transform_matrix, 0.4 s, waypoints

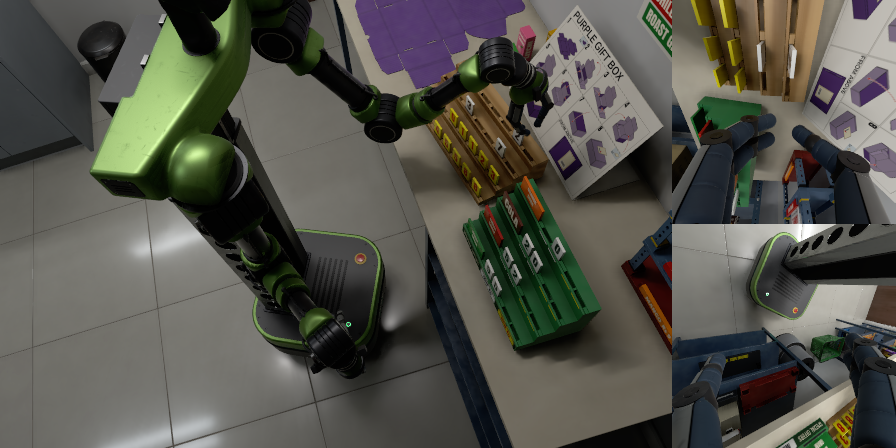R 279 -346 925, -17 46 -87, -52 71 48, 126, tips 0 -75 146, 12 74 147, -12 74 147. L 654 220 1080, 21 -20 -96, 84 54 7, 18, tips 0 18 146, 12 -17 147, -12 -17 147. Base. Camera 497 -622 2210, -22 41 -89, 97 19 -15
right matrix: -0.840 -0.516 -0.170 0.279 -0.530 0.709 0.465 -0.346 -0.119 0.480 -0.869 0.925; gripper: 0.126; thumb: 0.000 -0.075 0.146; index: 0.012 0.074 0.147; middle: -0.012 0.074 0.147
left matrix: -0.501 0.841 0.207 0.654 0.818 0.537 -0.204 0.220 -0.282 0.067 -0.957 1.080; gripper: 0.018; thumb: 0.000 0.018 0.146; index: 0.012 -0.017 0.147; middle: -0.012 -0.017 0.147
base: 0.000 0.000 0.000

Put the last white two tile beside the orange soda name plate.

right matrix: -0.840 -0.516 -0.170 0.279 -0.530 0.710 0.464 -0.346 -0.119 0.479 -0.870 0.925
left matrix: -0.518 0.828 0.216 0.632 0.810 0.556 -0.188 0.268 -0.275 0.078 -0.958 1.027; index: 0.012 -0.018 0.147
